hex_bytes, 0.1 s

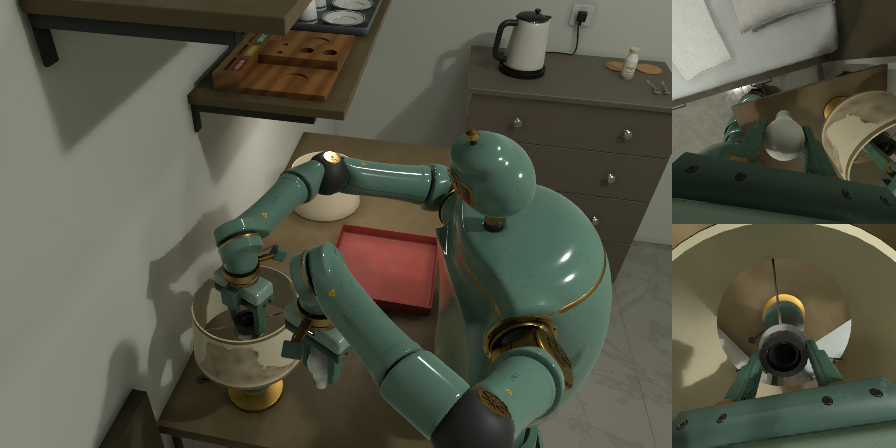R -164 855 767, 0 100 0, 81 0 -59, 55. L -13 759 583, 0 100 0, -76 0 65, 43. Base. Camera 1083, 1 62 78, 100 -1 0

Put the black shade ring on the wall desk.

7FF80380C8017FF56BA26800800800800800800ACA800800800
